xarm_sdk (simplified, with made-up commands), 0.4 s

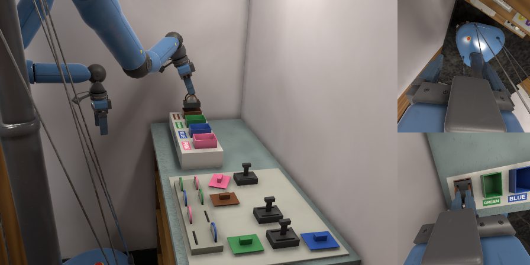R 551 171 188, 33 -10 -94, -27 -96 1, 11. L 165 210 64, 0 0 -100, 0 -100 0, 94. Base. Camera -62 -1143 617, 41 82 -40, 90 -44 2
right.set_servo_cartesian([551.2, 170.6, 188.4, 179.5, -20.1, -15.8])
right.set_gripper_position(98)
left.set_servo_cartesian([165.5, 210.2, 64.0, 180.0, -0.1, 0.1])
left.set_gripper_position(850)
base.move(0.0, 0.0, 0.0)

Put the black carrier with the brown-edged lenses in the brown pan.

right.set_servo_cartesian([553.5, 174.0, 182.9, 179.9, -19.9, -15.4])
right.set_gripper_position(2)
left.set_servo_cartesian([165.1, 209.4, 64.3, 180.0, -0.1, 0.1])
